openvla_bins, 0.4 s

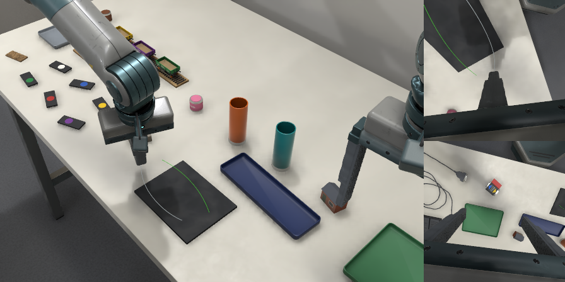R 231 107 596, 0 72 69, -72 -48 50, 128. L -149 34 970, -8 51 85, -94 24 -24, 0. Camera 737, -1 -72 -69

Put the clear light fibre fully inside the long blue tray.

128 128 128 128 128 128 255 127 136 136 128 129 130 26
